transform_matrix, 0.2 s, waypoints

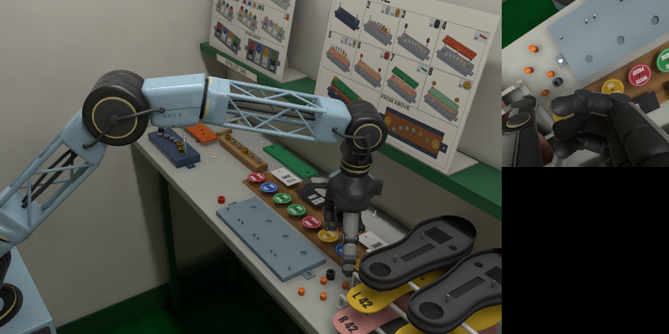R 757 -388 65, -4 6 -100, 58 81 3, 51, tips 0 -100 172, 30 -25 119, 0 -25 119, -30 -25 119. Base. Camera 68 -1015 783, 50 70 -51, 81 -58 -1
matrix: -0.810 0.585 -0.036 0.757 0.583 0.811 0.058 -0.388 0.063 0.026 -0.998 0.065; gripper: 0.051; thumb: 0.000 -0.100 0.172; index: 0.030 -0.025 0.119; middle: 0.000 -0.025 0.119; ring: -0.030 -0.025 0.119
base: 0.000 0.000 0.000

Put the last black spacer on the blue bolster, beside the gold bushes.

matrix: -0.941 0.327 -0.083 0.745 0.323 0.944 0.062 -0.382 0.098 0.032 -0.995 0.068; thumb: 0.000 -0.099 0.173
